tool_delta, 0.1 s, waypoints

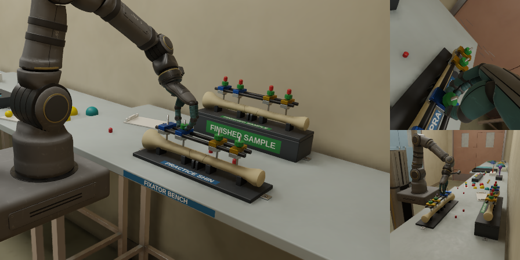R -5 305 984, 0 100 0, 72 0 -70, 15, tips 6 24 103, 21 51 105, 5 54 106. Base. Camera 423, 2 31 95, 100 -7 0

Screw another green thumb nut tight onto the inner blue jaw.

R499501494500500500508t502495500i500507500m500506499 B500500500
